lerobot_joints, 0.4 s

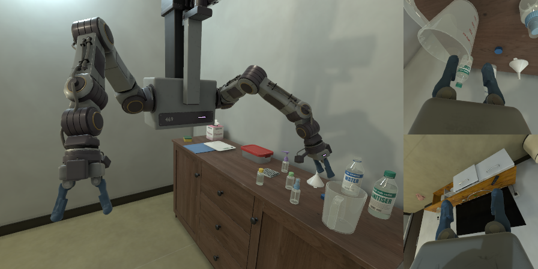R joints 148 27 -14 104 7 -12 -18, 440 -415 1038, 41 -10 -91, 27 96 2, 72. L joints 114 -17 -43 90 -25 -9 75, 496 367 983, 33 34 -88, -87 48 -14, 44. Torso joints 548. Base. Camera 848 -401 1288, -82 51 -25, 52 86 4
{"right_j1.pos": 147.7, "right_j2.pos": 27.3, "right_j3.pos": -14.4, "right_j4.pos": 104.3, "right_j5.pos": 7.2, "right_j6.pos": -12.2, "right_j7.pos": -17.7, "right_grip.pos": 100, "left_j1.pos": 114.3, "left_j2.pos": -17.2, "left_j3.pos": -42.6, "left_j4.pos": 89.8, "left_j5.pos": -24.6, "left_j6.pos": -9.3, "left_j7.pos": 74.6, "left_grip.pos": 61, "t1.pos": 548.4, "forward.pos": 0.0, "left.pos": 0.0, "turn_left.pos": 0.0}

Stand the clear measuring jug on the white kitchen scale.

{"right_j1.pos": 145.7, "right_j2.pos": 29.4, "right_j3.pos": -16.1, "right_j4.pos": 101.9, "right_j5.pos": 5.3, "right_j6.pos": -9.9, "right_j7.pos": -20.9, "right_grip.pos": 100, "left_j1.pos": 112.2, "left_j2.pos": -15.1, "left_j3.pos": -40.3, "left_j4.pos": 87.5, "left_j5.pos": -21.3, "left_j6.pos": -8.0, "left_j7.pos": 73.3, "left_grip.pos": 61, "t1.pos": 548.6, "forward.pos": 0.0, "left.pos": 0.0, "turn_left.pos": 0.0}
